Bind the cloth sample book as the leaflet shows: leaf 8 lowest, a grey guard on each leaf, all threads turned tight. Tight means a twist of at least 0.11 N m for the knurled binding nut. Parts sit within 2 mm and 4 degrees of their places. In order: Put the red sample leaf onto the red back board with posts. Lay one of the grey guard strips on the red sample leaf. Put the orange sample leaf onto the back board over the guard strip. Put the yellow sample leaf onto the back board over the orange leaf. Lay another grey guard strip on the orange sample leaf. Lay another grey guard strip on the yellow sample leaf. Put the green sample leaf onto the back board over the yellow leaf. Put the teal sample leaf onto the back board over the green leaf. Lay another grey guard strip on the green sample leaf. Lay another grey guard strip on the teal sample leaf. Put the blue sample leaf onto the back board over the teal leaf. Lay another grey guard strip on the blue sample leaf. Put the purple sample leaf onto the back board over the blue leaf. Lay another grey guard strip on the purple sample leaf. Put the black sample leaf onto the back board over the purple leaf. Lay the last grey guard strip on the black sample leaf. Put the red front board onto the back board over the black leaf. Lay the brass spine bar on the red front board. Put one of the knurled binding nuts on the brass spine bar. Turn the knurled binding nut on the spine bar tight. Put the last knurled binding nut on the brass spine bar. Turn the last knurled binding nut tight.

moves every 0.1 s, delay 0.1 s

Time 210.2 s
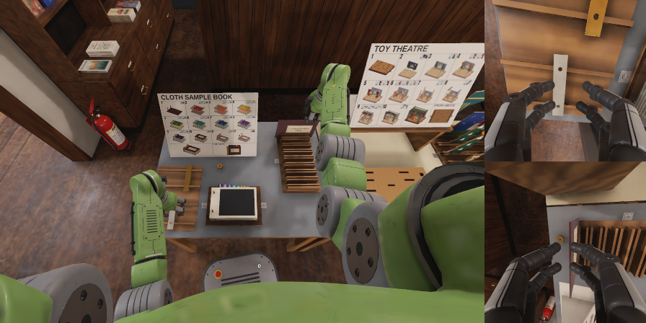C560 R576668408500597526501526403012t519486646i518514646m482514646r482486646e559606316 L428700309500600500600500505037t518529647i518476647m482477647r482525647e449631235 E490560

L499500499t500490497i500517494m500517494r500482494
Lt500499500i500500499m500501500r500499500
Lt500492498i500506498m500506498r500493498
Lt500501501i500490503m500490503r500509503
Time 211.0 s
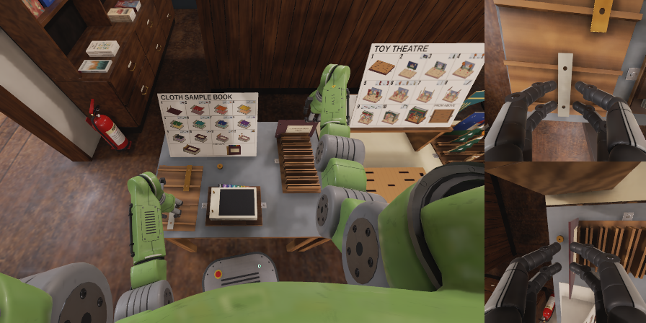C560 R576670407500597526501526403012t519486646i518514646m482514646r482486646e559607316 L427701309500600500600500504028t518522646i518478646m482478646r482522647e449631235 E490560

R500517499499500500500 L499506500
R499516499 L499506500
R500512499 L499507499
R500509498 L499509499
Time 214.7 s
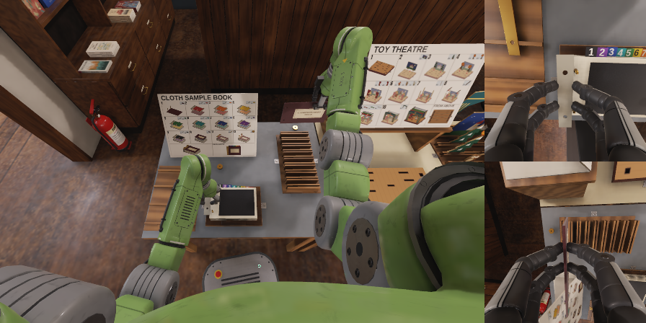C560 R573640390500599511500511401000t519493645i518508646m482508646r482493646e557598309 L467691319499600500600501500019t518517646i518482646m482483646r482518646e450630244 E490560

R495498469491500500500
R497499483494500500500
hold
hold
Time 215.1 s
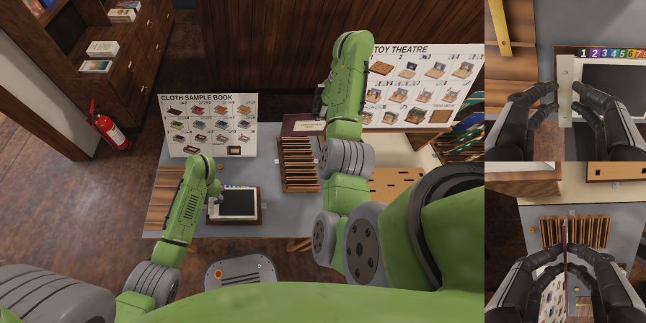C560 R572639380500600501500501400000t519493645i518508646m482508646r482493646e557597306 L469692320500600500600500500019t518517646i518482646m482483646r482518646e450630245 E490560

hold
hold
hold
R499498497
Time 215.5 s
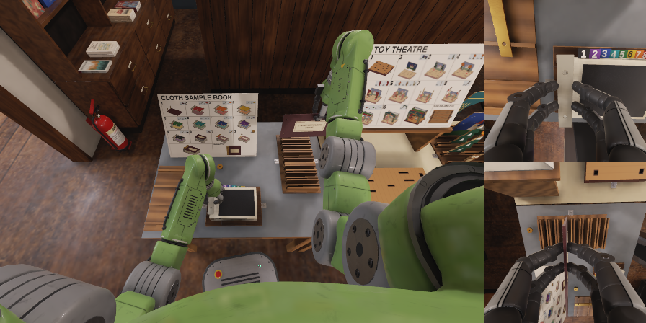C560 R572639380500600500500500400000t519493645i518508646m482508646r482493646e556596306 L469692319500600500600500500019t518517646i518482646m482483646r482518646e450630244 E490560

hold
R500499497
R500499498
hold
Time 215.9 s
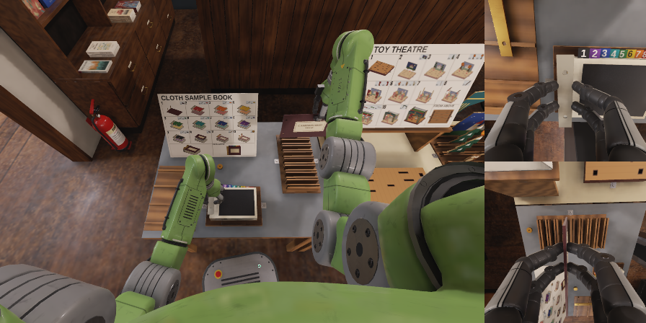C560 R572639379500600500500500400000t519493645i518508646m482508646r482493646e557597306 L469692319500600500600500500019t518517646i518482646m482483646r482518646e450630244 E490560

hold
L501501498500501500500
L502502496
L503504495500502500500
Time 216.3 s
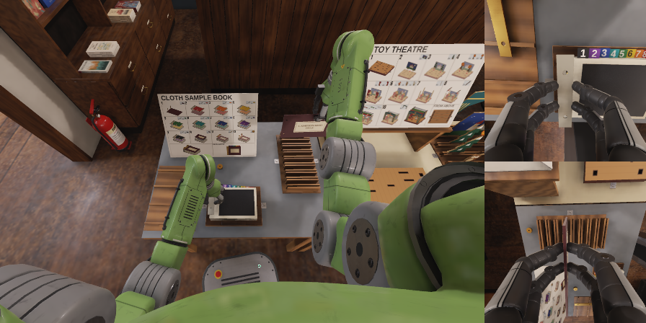C560 R572639379500600500500500400000t519493645i518508646m482508646r482493646e557597306 L469692319500600500600500499019t518517646i518482646m482483646r482518646e450630244 E490560

L503506495
L502508497
L500509498
L499507499
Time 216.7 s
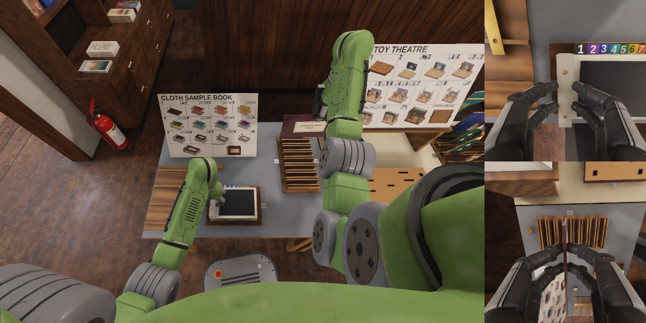C560 R572639379500600500500500400000t519493645i518508646m482508646r482493646e557597306 L470695318500600500600500498019t518517646i518482646m482483646r482518646e450631244 E490560

L499506499
L500503499501500499500
hold
hold
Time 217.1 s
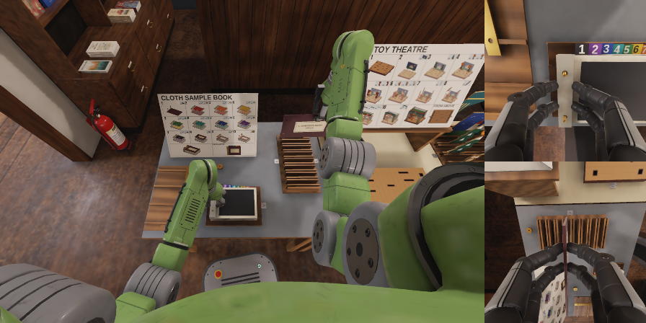C560 R572639379500600500500500400000t519493645i518508646m482508646r482493646e557597306 L470697318500600500600500498019t518516646i518482646m482483646r482517646e450631243 E490560

L499500499t500490497i500515495m500514495r500486495
Rt500510495m500480489r500518491 L499499499t500497499i500505499m500505499r500495499
Lt500501500i500499500m500499500r500501500
Lt500501500i500499500r500501500
L500498499t500502500i500499500m500499500r500502500
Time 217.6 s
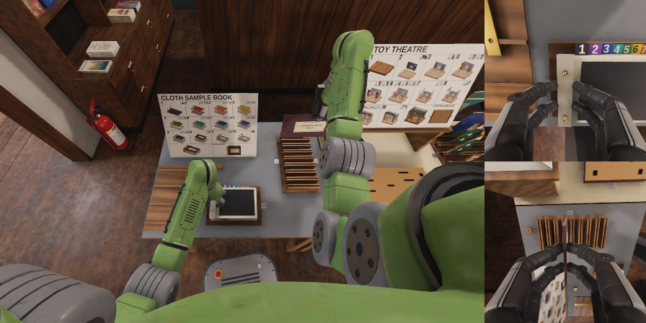C560 R572639379500600500500500400000t519493645i518508646m482508646r482493646e557597306 L470697318500600500600500498022t518518646i518480647m482481647r482519646e450631243 E490560

R497498498 L500496499t500502500i500498500m500498500r500502500
R489499495500500501500 L500491499t500506500i500494500m500494500r500506500
R477499491500500502500 L500486499502499501500t500511500i500489500m500489500r500511500
R462500486500500503500 L504481501508494501500t500515500i500485500m500485500r500516500
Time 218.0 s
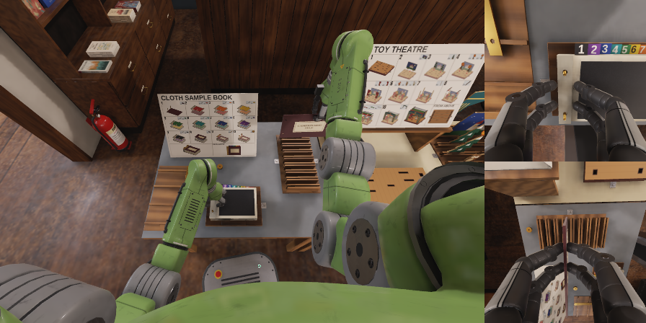C560 R569639378500600500500500400000t519493645i518508646m482508646r482493646e555597304 L470694318500600501600500498030t518523647i518477647m482477647r482523646e450630242 E490560

R450500483500500504500 L507480502515489502500t500517500i500482500m500482500r500518500
R445500480500500504500 L510481504521485503500t500518500i500481500m500481500r500519500
R444500480500500504500 L512484504524483503500t500518500i500481500m500481500r500519500
R445501480499500504500e483499483 L514485506526483501500t500518500i500481500m500481500r500519500e493505486
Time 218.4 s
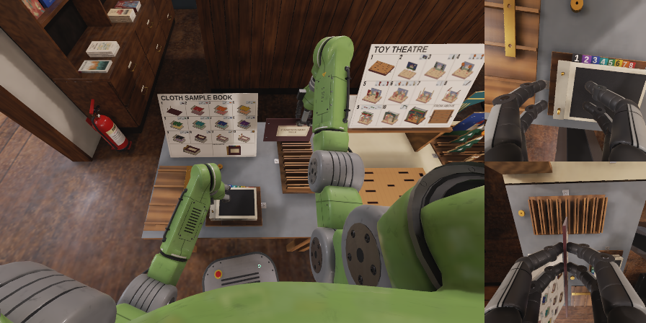C560 R550640372495600501500501400000t519493645i518508646m482508646r482493646e547601297 L474687321495597523599502514073t518544647i518456647m482457647r482544647e447632234 E490560

R448504481499500505500e485501483 L514485506527484498500t500519500i500482500m500482500r500519500e493504489
R460514479499500509500e493512481 L514485507528485495500t500518500i500482500m500482500r500518500e483505480
R474525475500500513500 L513486506529487493500t500515499i500482498m500482498r500518498
R488534471500500516500 L513485506528488490500t500515496i500483495m500483495r500517495
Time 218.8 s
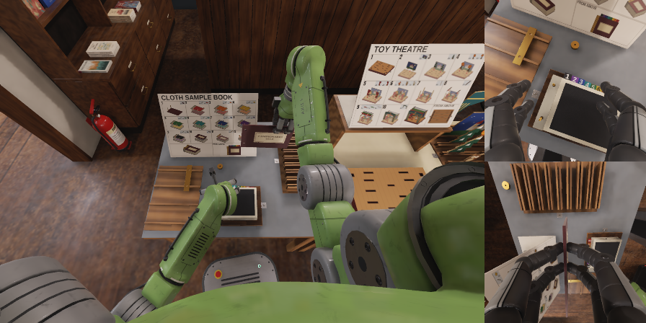C560 R531643364486599500500500400000t519493645i518508646m482508646r482493646e544605289 L479679325489583555593489535121t518568647i518432647m482433647r482568647e441633226 E490560

R494536469500500517500 L513486506527489488500i500490496r500510496
R486528470499500513500 L513487506526490485500
R476514473499500508500 L513487506526492482500t500504498
R473503478 L511487507526494481500t500501499
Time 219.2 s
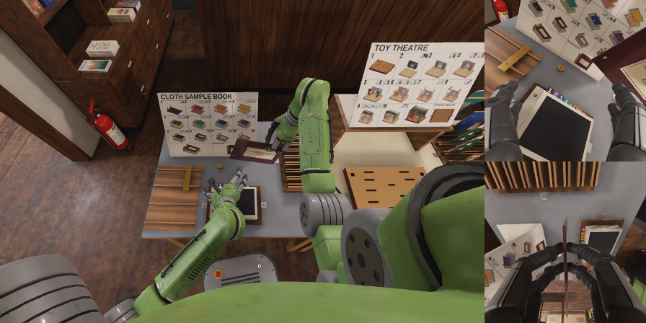C560 R524654353467595500500500400000t519493645i518508646m482508646r482493646e545616277 L485672328491559580582459539126t518581643i518420643m482420643r482580643e434635224 E490560

R477499483 L510489506525494480500
R486498491 L511489506524495479500
R496499496 L511489506523497478500
L511489507522498477500
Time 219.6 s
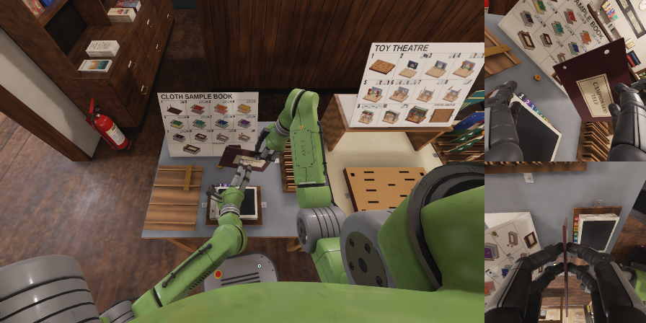C560 R517655347466594500500500400000t519493645i518508646m482508646r482493646e545617274 L490667332497530595563426525126t518581642i518419643m482419643r482581643e433638224 E490560

L512489507521498477500
L510491505518498481500
L507493503513499486500
L503496501507500492500
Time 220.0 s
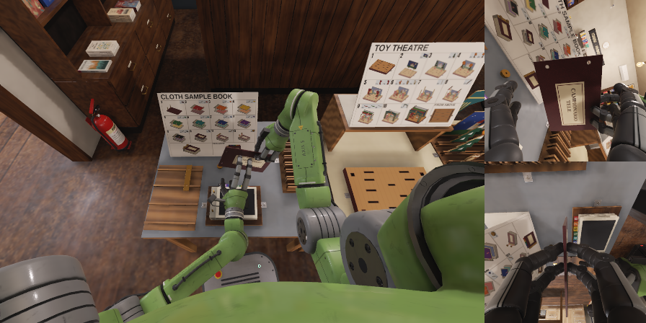C560 R517655347466594500500500400000t519493645i518508646m482508646r482493646e544617274 L494662335500504600538408504126t518581642i518419643m482419643r482581643e435641227 E490560

hold
hold
hold
hold
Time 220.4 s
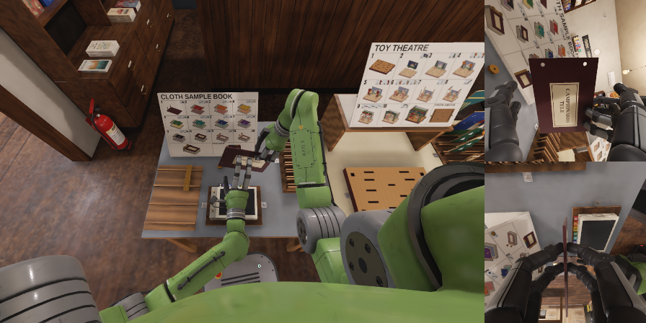C560 R517655347466594500500500400000t519493645i518508646m482508646r482493646e544617274 L494662335500500600534406500126t518581642i518419643m482419643r482581643e436641227 E490560

hold
R500500500
hold
R500499500
hold
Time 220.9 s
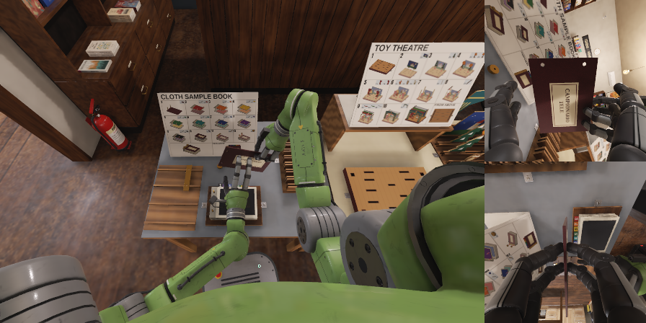C560 R517655348466594500500500400000t519493645i518508646m482508646r482493646e544617274 L494662335500500600534406500126t518581642i518419643m482419643r482581643e436641227 E490560

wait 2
L500499504
L500500511499499499500
L500500518498499498500
L501500522498499498500
